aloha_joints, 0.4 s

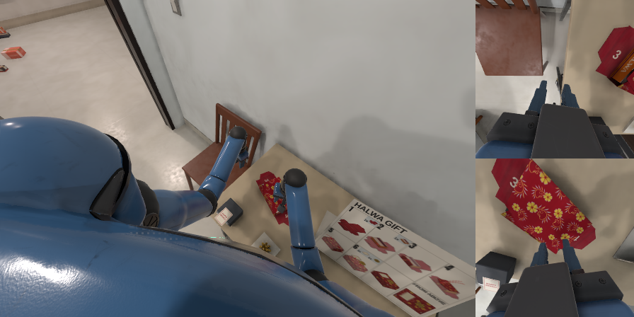R joints -27 5 103 1 -107 17, 421 -37 98, 0 2 -100, 17 -98 -2, 32. L joints 2 17 84 2 -101 -29, 535 222 79, -1 -4 -100, -46 -89 4, 32. Torso joints 733. Base. Camera 94 29 866, 49 23 -84, 42 -91 0
[0.033, 0.290, 1.466, 0.038, -1.771, -0.504, 0.34, -0.470, 0.089, 1.793, 0.024, -1.873, 0.302, 0.34, 0.733, 0.000, 0.000, 0.000]

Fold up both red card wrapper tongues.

[0.030, 0.291, 1.466, 0.037, -1.772, -0.502, 0.34, -0.467, 0.088, 1.794, 0.025, -1.873, 0.299, 0.34, 0.733, 0.000, 0.000, -0.076]
